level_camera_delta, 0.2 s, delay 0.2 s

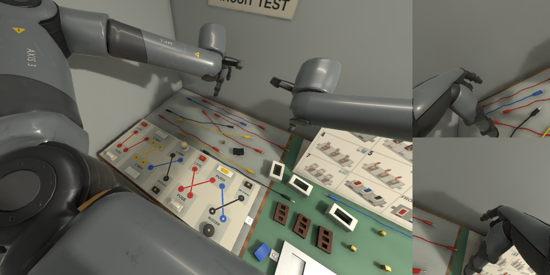R 317 379 366, 9 99 -5, 77 -4 64, 71, tips 17 -13 122, 29 105 124, 6 44 75, -13 41 67. L 58 372 553, -6 100 4, -38 1 -92, 71, tips 17 13 122, 29 -105 123, 6 -44 75, -13 -40 67. Base. Head 28 52. Camera 1389, 0 79 61, 100 1 0

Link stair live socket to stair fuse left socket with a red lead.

R496551508495499501474t500516500i498477490m500500500r500500500 L487548516505500504474t500484500i498523490m500500500r500501501 B500500500
